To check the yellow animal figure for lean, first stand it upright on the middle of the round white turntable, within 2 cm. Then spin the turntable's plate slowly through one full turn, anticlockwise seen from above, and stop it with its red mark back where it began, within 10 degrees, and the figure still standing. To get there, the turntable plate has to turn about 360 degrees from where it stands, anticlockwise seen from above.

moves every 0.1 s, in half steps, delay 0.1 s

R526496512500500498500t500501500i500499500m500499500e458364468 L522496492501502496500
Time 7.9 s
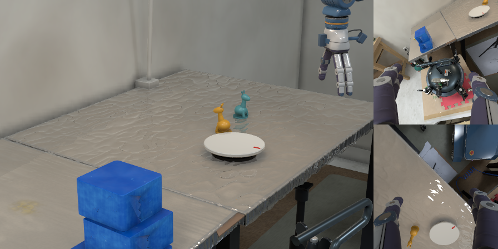C520 R595609655505600501521500402126t500425646i512574647m488574647e669538689 L592575461427559535565544562126t500575645i512426647m488426647e707498432

R508484512501492504500t500512500i500488500m500488500 L520498492
R505508503503478507500
R488508510508464512500t500511499i500489499m500489499 L523496491
R476510515512454513500t500507499i500490499m500490499
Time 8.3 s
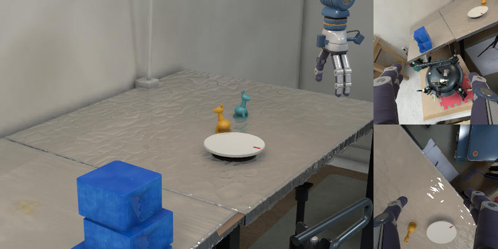C520 R591609655499600504531504405110t500436646i512563647m488563647e666525686 L592576461428560536566543562126t500575645i512426647m488426647e706497433

R464514517516444512500t500506500i500489500m500489500
R454516515520438511500t500506500i500495500m500495500 L524496491
R448518511525436509500t500506500i500495500m500495500
R446518511527436508500t500505500i500499500m500499500
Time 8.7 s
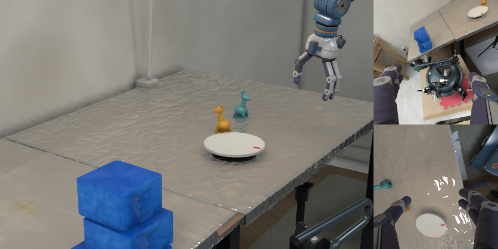C520 R579612657487598514567519428093t500443646i512553647m488553647e654509676 L592576461428560536566543561126t500575645i512426647m488426647e706497433

R448518511529436506500t500503501i500493500m500493500
R446518511532436505500t500502500i500498500m500498500
R446520511533440501500i500499500m500499500
R446520511535440499500t500510500i500492500m500492500
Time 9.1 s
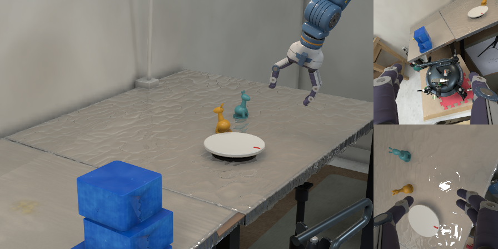C520 R565616658474593526590533472085t500447646i512549647m488549647e640503661 L592576461428560536566543561126t500575645i512426647m488426647e706497433

R445520511539440498500t500500499i500500501m500500501
R446520511540442496500t500500499i500501500m500501500
R446520513542444495500t500497500
R444520513544446493500t500499500
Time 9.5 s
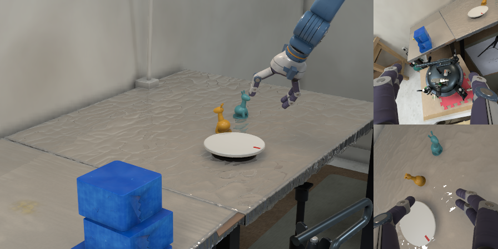C520 R551620660463585537592530523082t500449645i512548647m488548647e629506648 L592576461428560536566543561126t500575645i512426647m488426647e706497433

R448518511544450493500
R455516511541456492500
R463512510534464493500
R472510508530472494500
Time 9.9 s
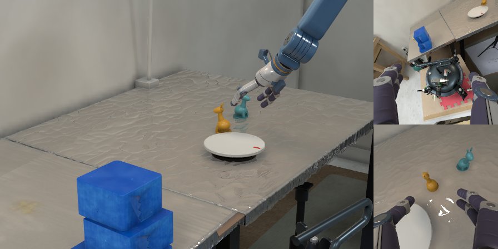C520 R538624662452575547578511562084t500449645i512550647m488550647e620515637 L592576461428560536566543562126t500575645i512426647m488426647e706497433

R486506507519484496500
hold
R509500504502498500500
R511500504502500502500
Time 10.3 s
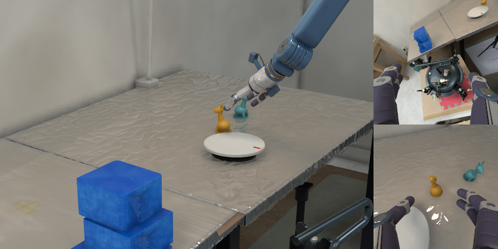C520 R534625662449571549571502570084t500449645i512550647m488550647e618520633 L592576461428560536566543561126t500575645i512426647m488426647e706497433

hold
hold
hold
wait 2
R513500507
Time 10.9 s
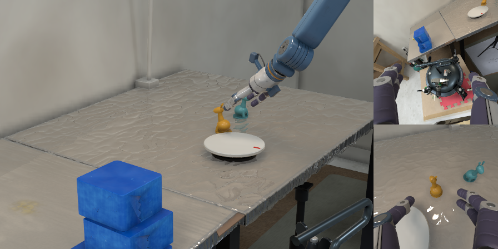C520 R534625662449570550571502571084t500449645i512550647m488550647e618520633 L592576461428560536566543561126t500575645i512426647m488426647e706497433

hold
hold
R509502506t500503500i500499500m500499500
R504510511t500506500i500489500m500489500
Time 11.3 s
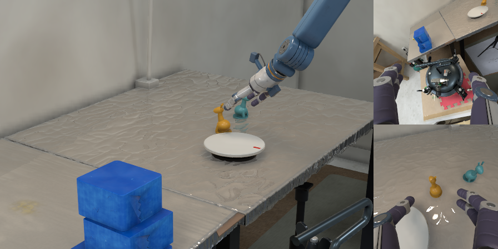C520 R534625663449570550571502571084t500449645i512550647m488550647e618520634 L592576461428560536566543561126t500575645i512426647m488426647e706497433

R496522518
R489536522t500509500i500495500m500495500
R486546526t500498500
R486546526t500504500i500495500m500495500
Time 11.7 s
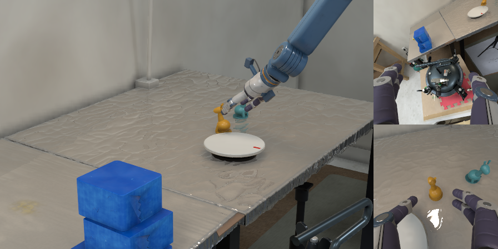C520 R530631666449570550571502570068t500457645i512541647m488541647e616526633 L592576461428560536566543561126t500575645i512426647m488426647e706497433

R489542524500500500500t500503500i500497500m500497500
R495534522t500509499i500494499m500494499
R501526516t500503500i500500499m500500499
R505518513i500501500m500501500
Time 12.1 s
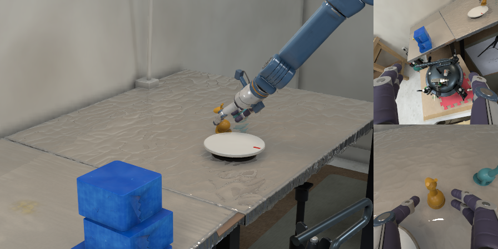C520 R525640671450571550571502570060t500461645i512537646m488537646e615540631 L592576461428560536566543561126t500575645i512426647m488426647e706497433

R510510508
R514502503
hold
R521494498
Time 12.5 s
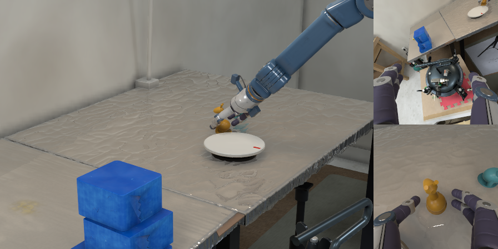C520 R523643673449571549571502570062t500460645i512539647m488539647e615547630 L592576461428560536566543561126t500575645i512426647m488426647e706497433

hold
hold
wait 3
R523494499
hold
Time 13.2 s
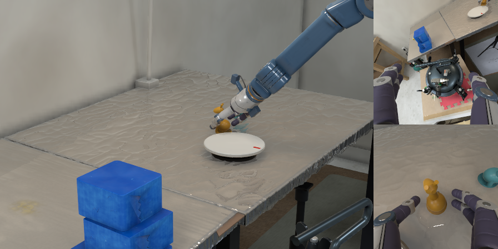C520 R523643673449571549571502570062t500460645i512539647m488539647e615547630 L592576461428560536566543561126t500575645i512426647m488426647e706497433

hold
R521494498t500506500i500494500m500494500
Rt500512500i500488500m500488500
Rt500512500i500488500m500488500
R521494498t500512500i500488500m500488500
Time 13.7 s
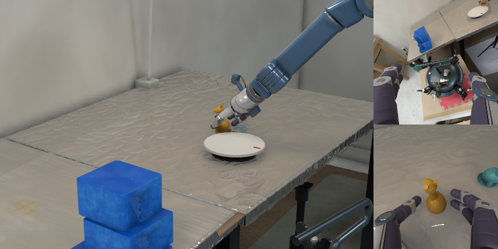C520 R523643673449571549571502570053t500465646i512535647m488535647e615547630 L592576461428560536566543561126t500575645i512426647m488426647e706497433

Rt500508500i500492500m500492500
Rt500504499i500497499m500497499
Rt500508497i500495498m500494498
Rt500512496i500493498m500490497
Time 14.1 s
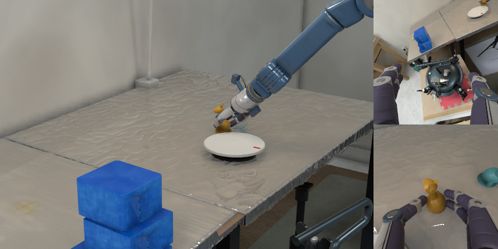C520 R523643673449571549571502570033t500475646i512524647m488526647e615547630 L592576461428560536566543561126t500575645i512426647m488426647e706497433

R521492498i500493498
R521480496t500511497i500494499m500488497
R522466494500496500500t500511497i500495499m500487497
R523450489500492500500
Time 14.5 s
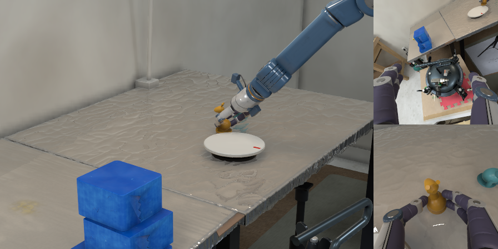C520 R523641672449571549571502570028t500477645i512519645m488526646e615545631 L592576461428560536566543561126t500575645i512426647m488426647e706497433

R525442477500488500500t500509497i500497499m500488497
R529442451500482500500t500507498i500498500m500490498
R529448431502478500500
R528464418502476500500t500508498m500489498
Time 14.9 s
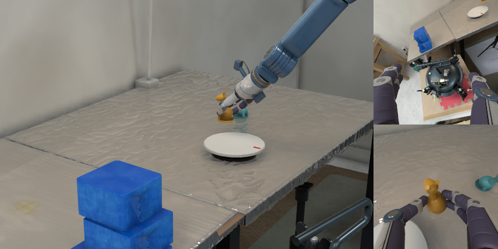C520 R524630666445571543564503577028t500477645i512519645m488526647e616530633 L592576461428560536566543561126t500575645i512426647m488426647e706497433

R527482412502478500500t500510497i500496499m500488497
R526498420502482500500t500511496i500495498m500487496
R521506431500482502500t500512496
R519512443500484502500i500494498m500486496
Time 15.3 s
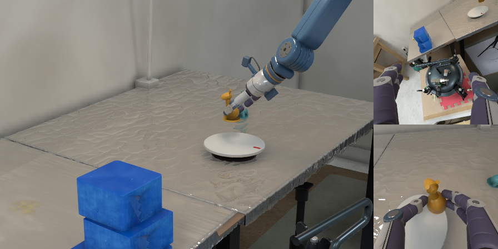C520 R527625647438570535551502586028t500477645i512519645m488526647e616519628 L592576461428560536566543561126t500575645i512426647m488426647e706497433

R518514453500488500500t500508498i500498500m500489498
R516514465500492500500
R511510476500494500500
R511508488500496500500m500489497
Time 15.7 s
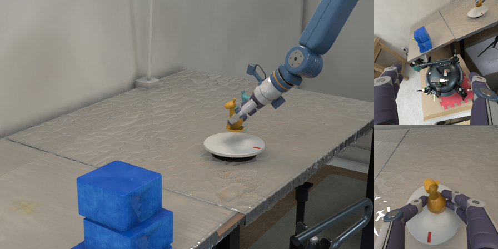C520 R529627635434570528542503591028t500477645i512519646m488525647e616518623 L592576461428560536566543561126t500575645i512426647m488426647e706497433

hold
hold
hold
R509500506
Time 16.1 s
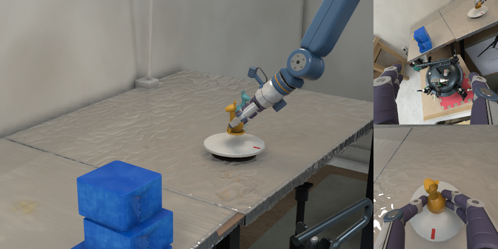C520 R529628633434570527540503592028t500477645i512519646m488525647e615518622 L592576461428560536566543561126t500575645i512426647m488426647e706497433

R509500506502500500500
R507500506
hold
R507502506
hold
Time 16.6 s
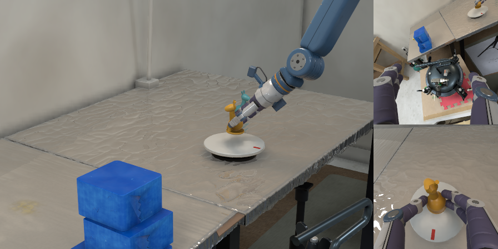C520 R529627633434570527540503592028t500477645i512519646m488525647e615518622 L592576461428560536566543561126t500575645i512426647m488426647e706497433

hold
R509512504
R509520504
R509524506
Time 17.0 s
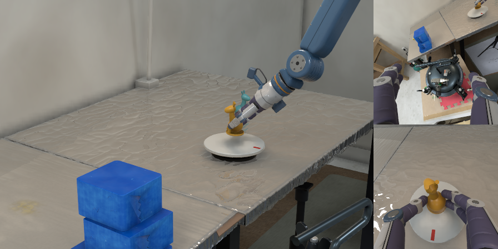C520 R529629633434570527540503592028t500477645i512519646m488525647e615519621 L592576461428560536566543561126t500575645i512426647m488426647e706497433

R509524506
R509520504
R509514504
hold
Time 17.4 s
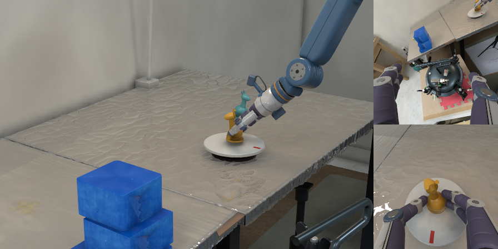C520 R529633633434570527540503592028t500477645i512519646m488525647e614523620 L592576461428560536566543561126t500575645i512426647m488426647e706497433

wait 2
Rt500504499i500499500m500495499
R509500506t500499500i500499500m500499500
R509498506t500498500i500502500m500502500
R509496506t500496500i500504500m500504500
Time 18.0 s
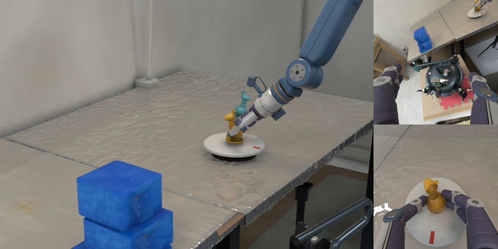C520 R529633633434570527540503592030t500475646i512519646m488526647e614524620 L592576461428560536566543561126t500575645i512426647m488426647e706497433

Rt500490499i500513500m500510499
R509498506502500500500t500479500i500524501m500521500
R509490504511490496500t500470500i500534501m500530500
R509484504520480492500t500464500i500536500m500536499
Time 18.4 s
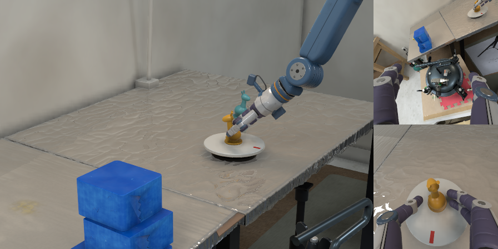C520 R529632633434570527539501592058t500462646i512534647m488539647e614523620 L592576461428560536566543561126t500575645i512426647m488426647e706497433

R511482504525478489500t500470500i500534499m500527499
R511484504527478489500t500482500i500522499m500515499
R510484502527476489500m500509499
R510488502525476489500t500495499
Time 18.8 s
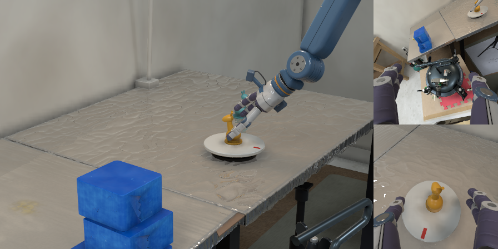C520 R529628632434570528522482596126t500428646i512572647m488570647e615519621 L592576461428560536566543561126t500575645i512426647m488426647e706497433

R508488502527476489500m500503500
R508488500527476489500t500498499
R508490500525478487500
R508492502525478487500
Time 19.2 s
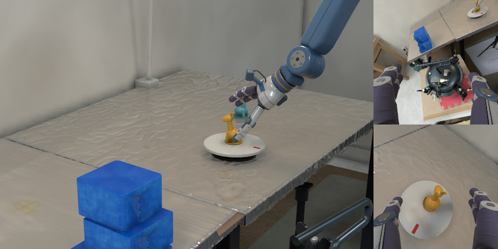C520 R529625631434570529502462593126t500425645i512574647m488575647e616517620 L592576461428560536566543561126t500575645i512426647m488426647e706497433

R508494502525476489500
R508494502525476489500
R508494502525478489500
R506496501525476489500
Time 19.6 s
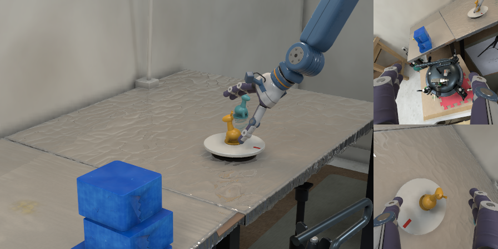C520 R528623631435570531481447583126t500425645i512574647m488574647e616515619 L592576461428560536566543561126t500575645i512426647m488426647e706497433

R506498501525476489500
R506500501525476487500
R506500499525478487500
R504500499525478489500
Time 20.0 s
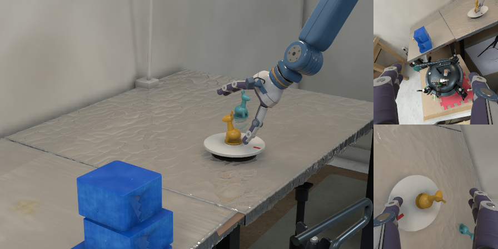C520 R528623630436570532462435566126t500425645i512574647m488574647e616515618 L592576461428560536566543561126t500575645i512426647m488426647e706497433

R504502501525476489500
R504504501523478489500
R507508504514486493500
R509512504507496497500
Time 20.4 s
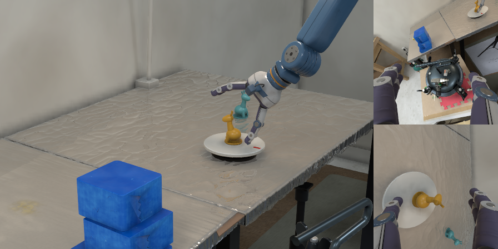C520 R526623629437570533447430547126t500425645i512574647m488574647e616516616 L592576461428560536566543561126t500575645i512426647m488426647e706497433

R511514504
R511514504
hold
hold
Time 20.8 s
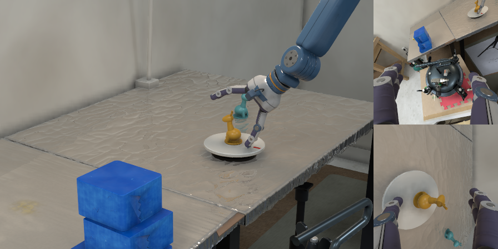C520 R526625629437570534446429546126t500425645i512574647m488574647e615518615 L592576461428560536566543561126t500575645i512426647m488426647e706497433

hold
R513500507
R514500509
R518500512
R519500514
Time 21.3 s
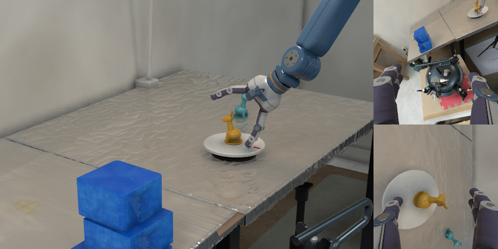C520 R527625629437570533446429546126t500425645i512574647m488574647e615518615 L592576461428560536566543561126t500575645i512426647m488426647e706497433

R521500517
R522502519
R522502523500500500500
R520502523
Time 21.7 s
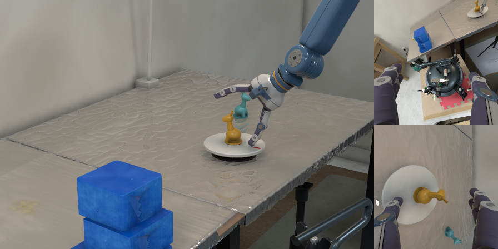C520 R529625632437570533446429546126t500425645i512574647m488574647e616517618 L592576461428560536566543561126t500575645i512426647m488426647e706497433

R520504523
R517502524
R515502524
R513502525
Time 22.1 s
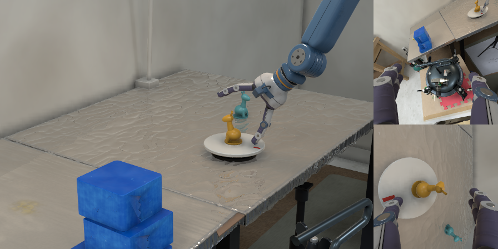C520 R531625636436570533446429546126t500425645i512574647m488574647e616516622 L592576461428560536566543561126t500575645i512426647m488426647e706497433

R511502525
R509502524
R509502524
R507502524
